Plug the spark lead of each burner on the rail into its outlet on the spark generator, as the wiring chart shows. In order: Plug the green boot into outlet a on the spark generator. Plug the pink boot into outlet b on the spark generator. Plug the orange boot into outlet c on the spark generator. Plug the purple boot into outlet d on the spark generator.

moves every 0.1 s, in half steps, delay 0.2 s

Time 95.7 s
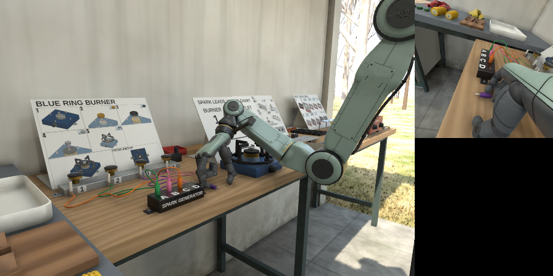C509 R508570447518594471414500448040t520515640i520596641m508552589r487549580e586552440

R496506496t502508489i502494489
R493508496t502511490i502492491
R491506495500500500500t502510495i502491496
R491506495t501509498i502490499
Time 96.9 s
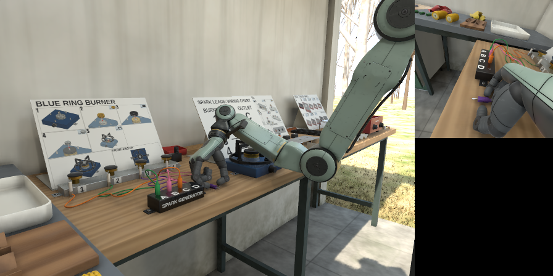C509 R503573445522591466416500446014t522532629i523579631m508552589r487549580e582551441

R491504498493498496500t500501500i500501500r500500501
Rt500501500
R499502499i500501500
R500502500
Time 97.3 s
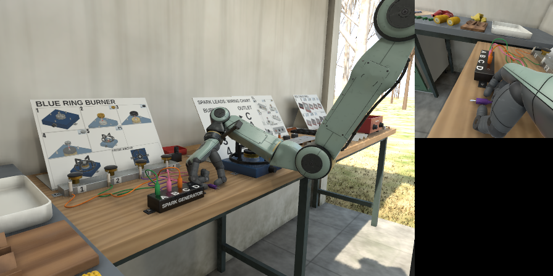C509 R502573445526589462417500443013t523533628i523578630m508552590r487548580e578549443

Rt499501501
Ri500498500
Rt499505500i500495500
hold
Ri501495500
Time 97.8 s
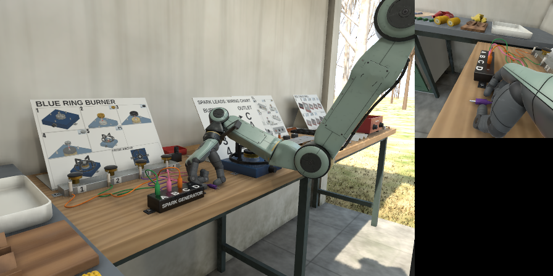C509 R502573445526589462418500443011t523535629i523578630m508552590r487548580e578549443

R500502500t500502500i501495500
Ri501495500
Rt499502500i500495500
R501502499t499502500i500495500
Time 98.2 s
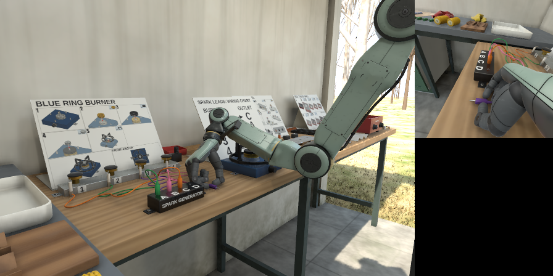C509 R502573445526589462418500443003t523539628i524571631m508552590r487548580e578549443

Rt500499500i500499500
Rt500502499i500497498m500500499r500500498
Rt501506497i501494496m500500496r500500496
R500500500t501510496i502491495
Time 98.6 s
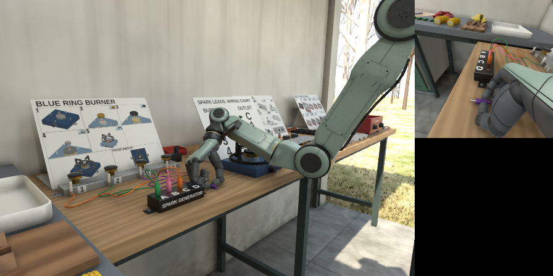C509 R502573445526589462418500443002t522539628i524568631m508552590r487548580e578549443

R500490500502498504500t501510496i502491495m500500496r500500496
R500478500507496510500t500508497i501493497m500500496r500500497
R501470499513494518500t500505498i500496499m500500496r500500497
R501466496515490525500m500500496r500501497
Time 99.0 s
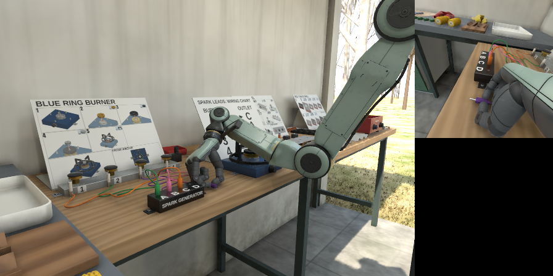C509 R502572445525590463418499443000t523541628i525566629m508552585r487549575e578549443

R500464494517488529500m500500496r500501497
R498466496518490530500m500500496r500501497
R497470494518490528500m500500497r500501497
R497470492518490528500m500501497r500501497
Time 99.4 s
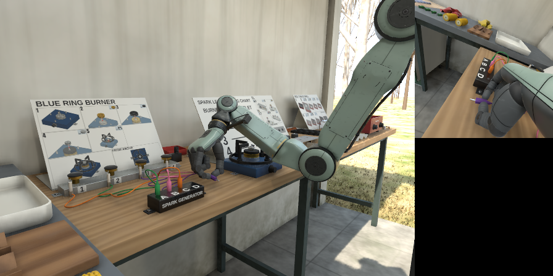C509 R501565445509597477423491436000t522541628i525567630m508552579r487550571e581551441

R497472489517490529500r500501498
R495474487517488529500m500501499r500501499
R494476486520488529500
R492480485520490529500
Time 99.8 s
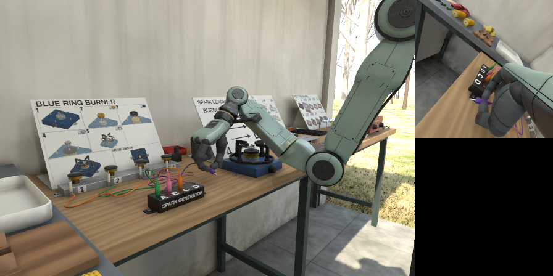C509 R499558443488599491431485429000t522541628i525567630m508553576r487551568e585553438

R491482483518490530500
R491484481517490529500
R489486479517490529500
R489488479520488529500
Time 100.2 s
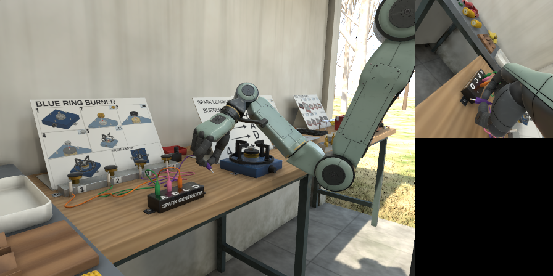C509 R496553441466594504441482421001t523541628i525567630m508554576r487551568e589555433

R488492478520488529500t501506497i501495497
R486494476518490530500i501495498
R488498478518490530500t501507497i501494497
R489500479518490530500t500508497i501493497
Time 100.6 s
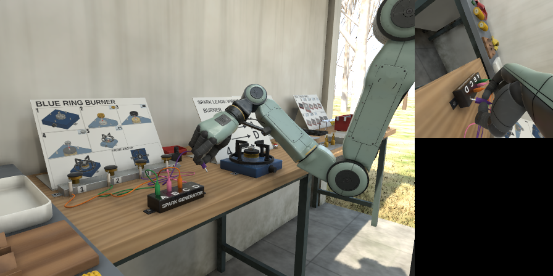C509 R493551436446583513452483414000t523541628i525567630m508554576r487551568e596557429

R487504482518490530500t501509496i502492496
R487508482518488530500t501511495i502491495
R488510486518488530500t501512494i502490495
R490512491518490530500
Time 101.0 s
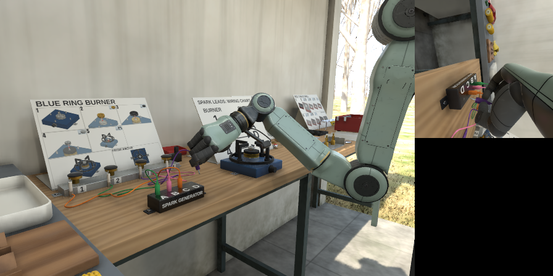C509 R489550432428566520463487408000t523541628i525566630m508554576r487551568e604558424

R491518495515492528500t501513494i502489495
R491520498514492524500
R496512499509494514500t501511495i501491495
Rt500507496i499494497m500501499r500501499
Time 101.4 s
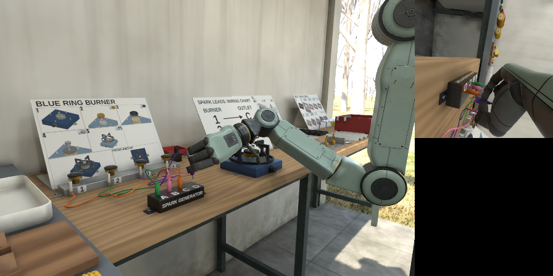C509 R486553430414547521472492404000t523541629i526566631m508554576r487551568e613559420

Rt500506497i499495498
R500500500
hold
hold
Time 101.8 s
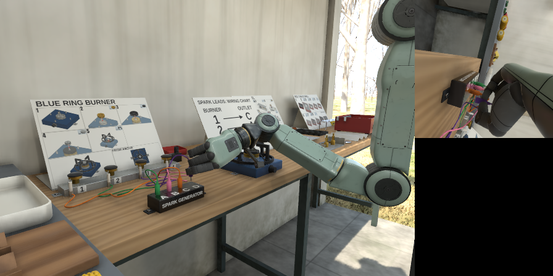C509 R485553430412543521474494404000t523541629i525566631m508555575r487552567e615559419

R500504500499500501500
R499510499497502503500
R500510500
R500508500
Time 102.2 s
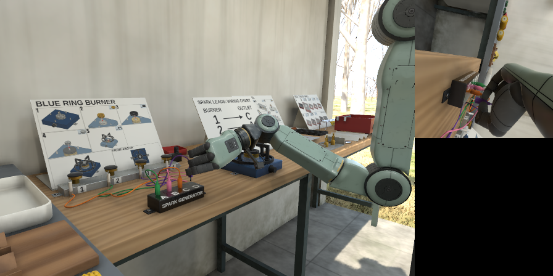C509 R485554430412542521474493404000t523541629i525567631m508555575r487552567e615559419

R500508500
R500508500
hold
R500502500
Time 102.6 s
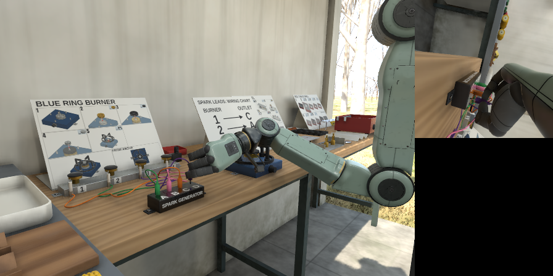C509 R485556430412542521473492404000t523541629i525567631m508555575r487552567e617559419

Rt500507496i501494496m500499501r500500501
Rt500509496i501492496
Rt500506497i501495497
R500502500
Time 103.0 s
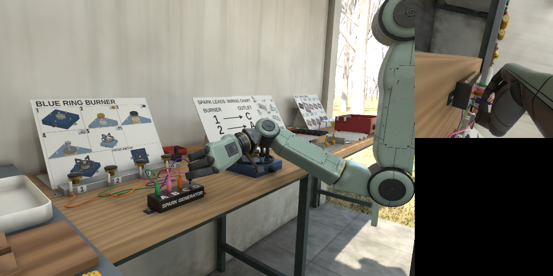C509 R485557430412542521473492404000t523541629i525567631m508554576r487552567e617559419

R501506501
R501510501
R500512503t501507497i501493497
R500516503t501508496i501492496
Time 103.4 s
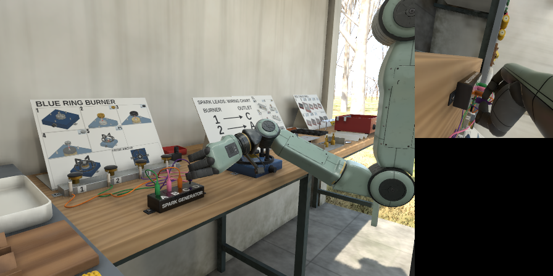C509 R485557430412542521473492404000t523542628i525567631m508554576r486552568e617559418

R499518501t502510495i502491495
R499516501t502511495i502489495
R500518503t502512495i502488494
R500520503t503512494
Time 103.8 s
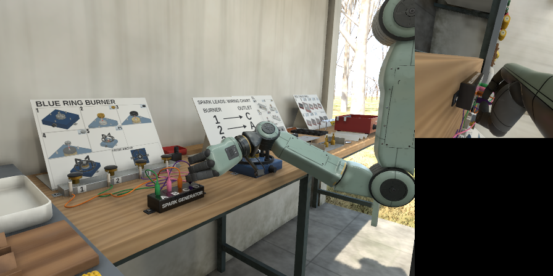C509 R485559430412542521473492404000t522542628i525567631m508554576r486552568e618559418

R499520501i503487493
R499520501
hold
hold
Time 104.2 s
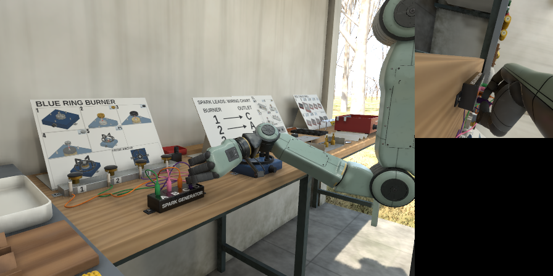C509 R485560430412542521473492404000t522543628i526567631m508554576r486552568e618559418

R501506501
R501498501
R501496501
R500494500
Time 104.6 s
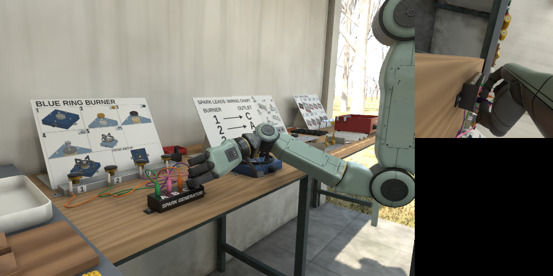C509 R485560430412542521473492404000t522543628i528567632m508554576r486552568e618559418

hold
hold
Rt503512494i499486491
hold
